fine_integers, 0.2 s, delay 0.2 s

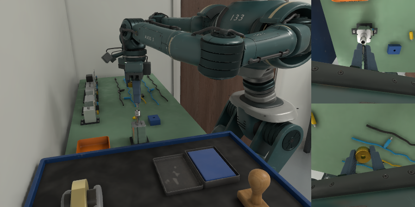R 426 -257 98, 0 -2 -100, 52 -85 2, 31. L 468 80 156, 2 5 -100, -30 -95 -5, 6. Base. Camera 602 791 424, -24 -90 -37, -96 27 -3
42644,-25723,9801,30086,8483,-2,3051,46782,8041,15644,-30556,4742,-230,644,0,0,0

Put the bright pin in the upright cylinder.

42637,-25720,9822,30086,8485,-2,0,46938,8112,14727,-30560,4738,-232,26,-10,-16,-1
